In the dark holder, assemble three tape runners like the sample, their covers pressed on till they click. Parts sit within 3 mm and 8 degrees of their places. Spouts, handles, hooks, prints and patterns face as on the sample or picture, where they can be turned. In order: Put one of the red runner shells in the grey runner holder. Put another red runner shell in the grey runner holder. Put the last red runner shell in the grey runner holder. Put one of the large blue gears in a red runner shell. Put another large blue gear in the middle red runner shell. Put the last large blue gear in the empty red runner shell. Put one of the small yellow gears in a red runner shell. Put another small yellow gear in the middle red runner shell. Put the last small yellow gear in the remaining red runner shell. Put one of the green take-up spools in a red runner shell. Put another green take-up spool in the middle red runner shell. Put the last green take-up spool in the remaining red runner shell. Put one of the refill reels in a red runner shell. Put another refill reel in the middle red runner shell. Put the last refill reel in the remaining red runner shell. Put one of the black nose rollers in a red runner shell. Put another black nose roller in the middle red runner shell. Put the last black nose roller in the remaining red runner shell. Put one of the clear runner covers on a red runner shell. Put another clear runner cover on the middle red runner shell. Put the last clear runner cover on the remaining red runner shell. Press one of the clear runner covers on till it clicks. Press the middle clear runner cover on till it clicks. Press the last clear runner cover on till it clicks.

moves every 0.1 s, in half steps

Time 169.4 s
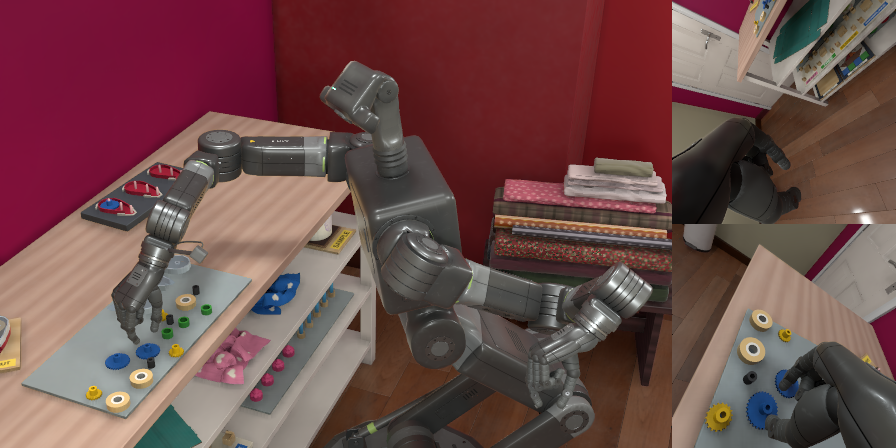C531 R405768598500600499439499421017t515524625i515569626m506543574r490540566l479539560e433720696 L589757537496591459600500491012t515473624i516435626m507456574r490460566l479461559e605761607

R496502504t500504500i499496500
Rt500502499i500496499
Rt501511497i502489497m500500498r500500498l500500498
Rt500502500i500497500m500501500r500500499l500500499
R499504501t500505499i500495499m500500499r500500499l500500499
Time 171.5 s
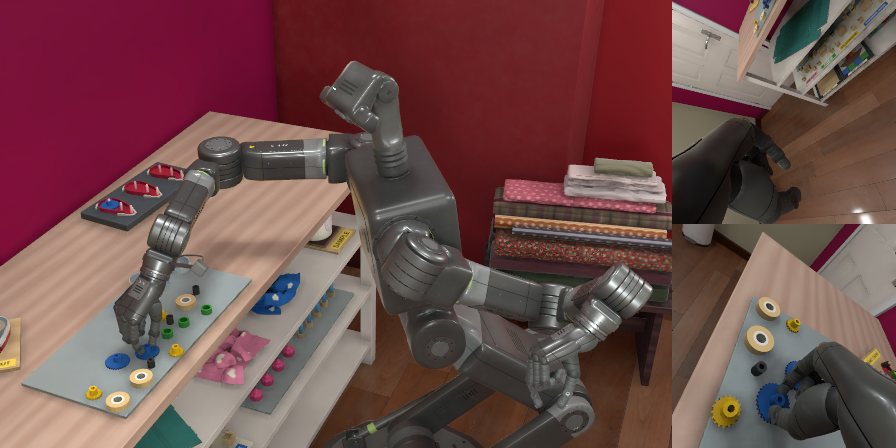C531 R405775599500600500439500421003t515535625i516562626m506544574r490540566l478539559e433724696 L589757537496591459600500491012t515473624i516435626m507456574r490460566l479461559e605761607

Rt500505498i500495498m500500498r500500499l501500499
Ri500495498m500500497r500500497l501500497
Rt501507498i501494498m500500497
R499490501m500500497r500500497l500500497
R499478501m500500497r500500497
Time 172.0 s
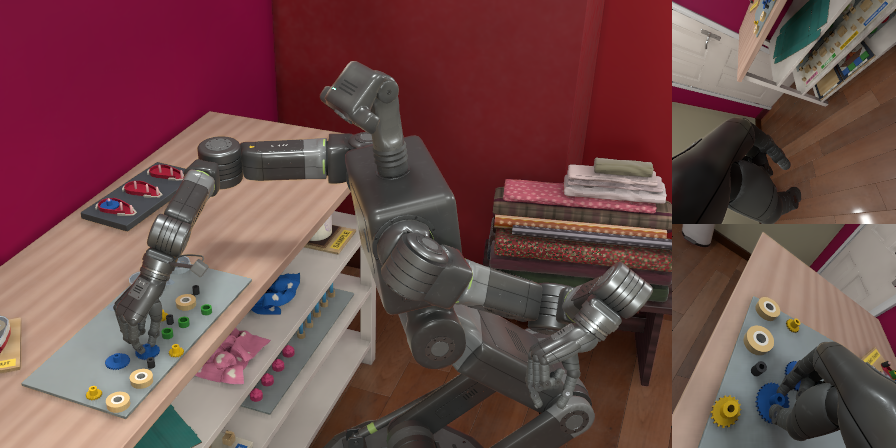C531 R405775599500600500439501421002t515535624i516561625m506544571r490540563l479539556e433724696 L589757537496591459600500491012t515473624i516435626m507456574r490460566l479461559e605761607

R497462503m500500497l500501498e500476506
R496454510e501470511
R492450530500504500500m500500497r500501499l500501499e502470528
R485456553499506499500e501476547
R479468580499508499500
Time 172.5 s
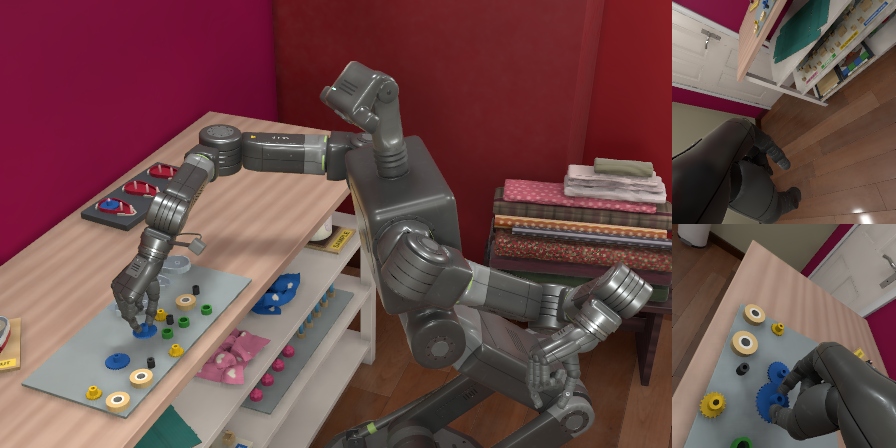C531 R404764604500600500437500422002t515535624i516561625m506544567r490540560l478541554e433718701 L589757537496591459600500491012t515473624i516435626m507456574r490460566l479461559e605761607

R474484601500508500500r500501499
R471492611500508500500
R471498613500508500500e519502592
R471500613501508499500e525502592
R471500613501508499500e529502588
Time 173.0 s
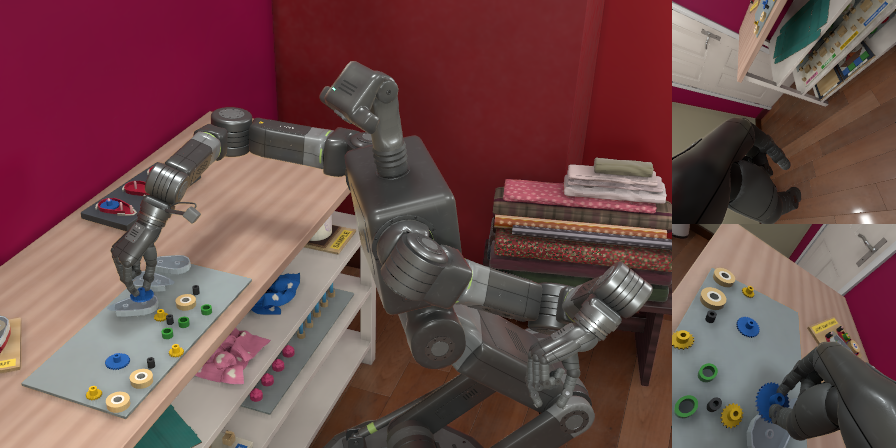C531 R397762631500600500431499427002t515535624i516561625m506544566r490541559l478541554e438718724 L589757537496591459600500491012t515473624i516435626m507456574r490460566l479461559e605761607

R472502612501508499500e533506583
R469500612500508500500e537506579
R471500613500508500500e541508577
R471500613500508500500e542506570
R471500611501508499500e542504561
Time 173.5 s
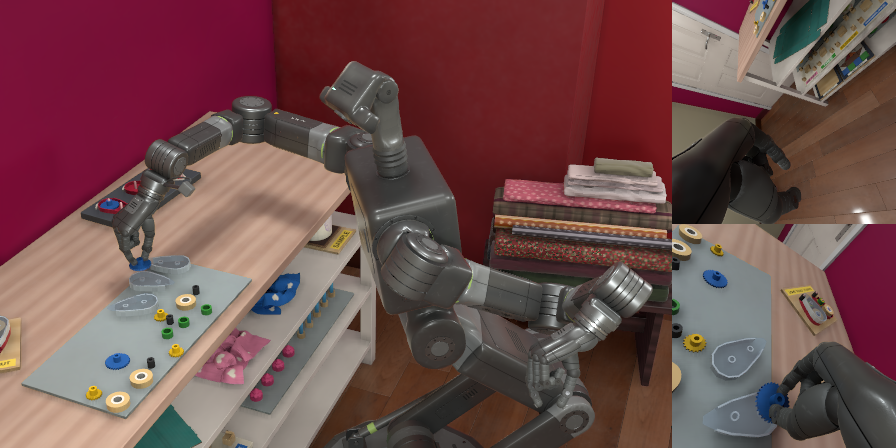C531 R390762660500600500426500432002t515535624i516561625m506544566r490541559l478541554e447720745 L589757537496591459600500491012t515473624i516435626m507456574r490460566l479461559e605761607

R469500612501508499500e543506557
R468502614501508499500e544510556
R469502612500508500500e542508549
R471500611500508500500e541504542
R471498611500508500500
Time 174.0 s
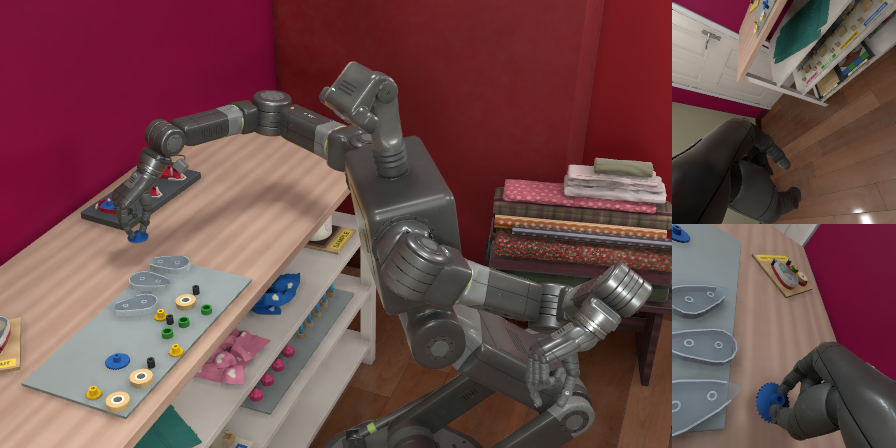C531 R383762689500600499422500438002t515535624i516561625m506544566r490541559l478541554e458721758 L589757537496591459600500491012t515473624i516435626m507456574r490460566l479461559e605761607

R472500612501508499500
R469500612501508499500
R471500611501508501500
R471502611501508501500
R471498611500508500500e518498513
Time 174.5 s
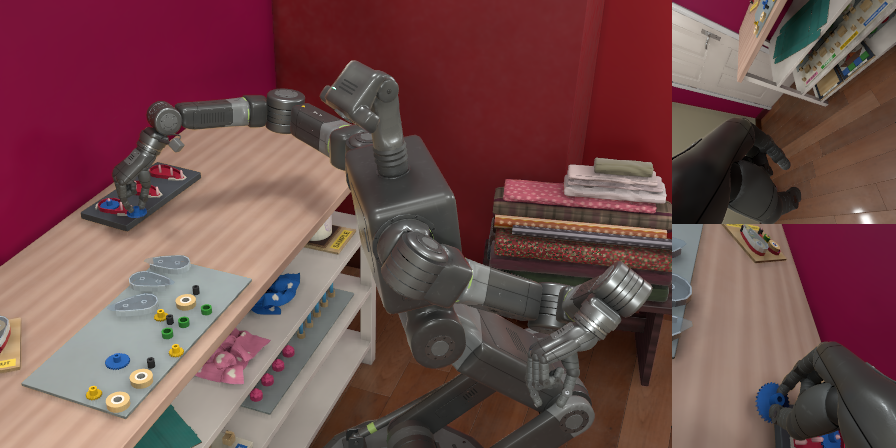C531 R377762718500600500418500443002t515535624i516561625m506544566r490541559l478541554e466723764 L589757537496591459600500491012t515473624i516435626m507456574r490460566l479461559e605761607

R469498612500508500500e512496508
R469498612500508500500
R471500611503508500500
R472504609503508500500
R472506606501508501500
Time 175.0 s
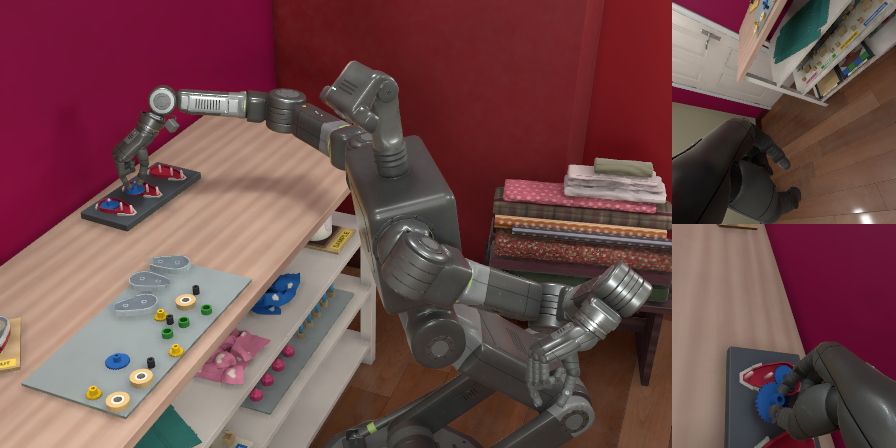C531 R370763747500600500414500449002t515535624i516561625m506544566r490541559l478541554e465723764 L589757537496591459600500491012t515473624i516435626m507456574r490460566l479461559e605761607

R475508591500508500500
R480508573500508500500
R487504545
R493502523503504500500
R495500506
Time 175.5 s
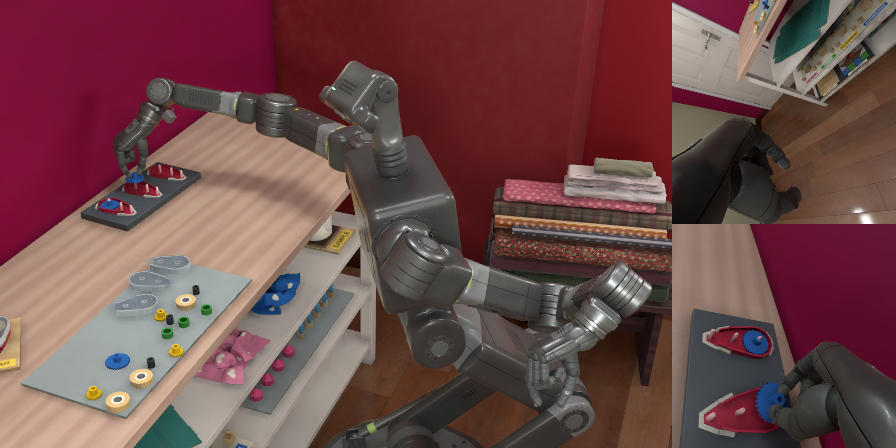C531 R366765764500600500411500454002t515535624i516561625m506544566r490541559l478541554e460724759 L589757537496591459600500491012t515473624i516435626m507456574r490460566l479461559e605761607

hold
hold
hold
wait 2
R498498496
R500498494
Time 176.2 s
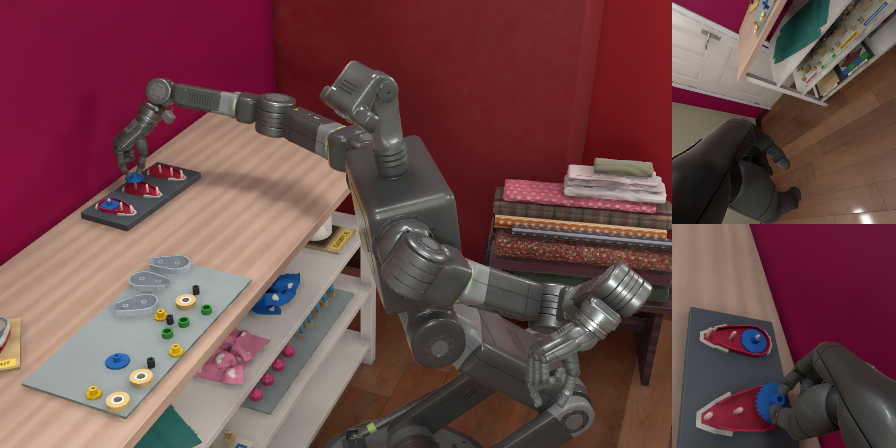C531 R366765764500600500411500454002t515535624i516561625m506544566r490541559l478541554e459724759 L589757537496591459600500491012t515473624i516435626m507456574r490460566l479461559e605761607

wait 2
R499500499
hold
R499500499
R499502499
R499506501
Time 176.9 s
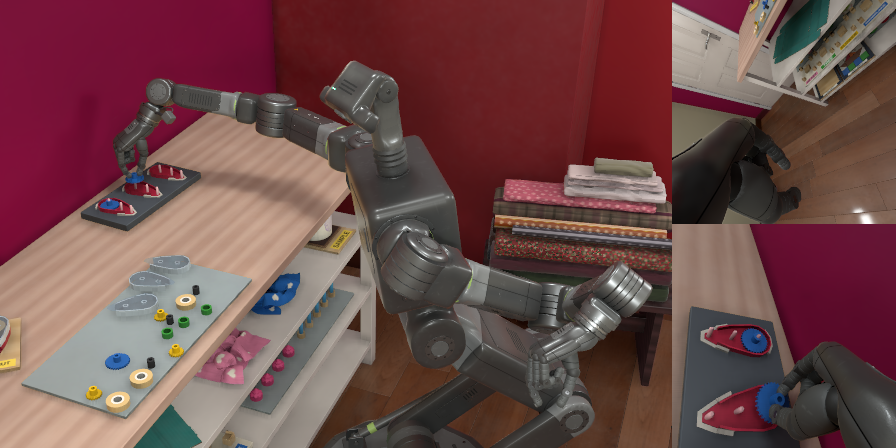C531 R366765764500600500411500454002t515535624i516561625m506544566r490541559l478541554e460724759 L589757537496591459600500491012t515473624i516435626m507456574r490460566l479461559e605761607

R499508501
R497508500
R499508499
R499512499
R499516499
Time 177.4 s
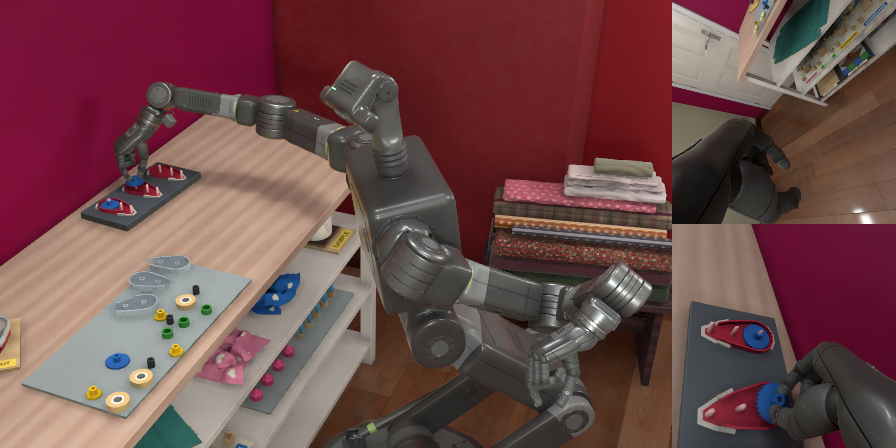C531 R366768764500600500411500454002t515535624i516561625m506544566r490541559l478541554e460725759 L589757537496591459600500491012t515473624i516435626m507456574r490460566l479461559e605761607

R499518499
R500518497
R500516497e503500503
R498512496
R497504497
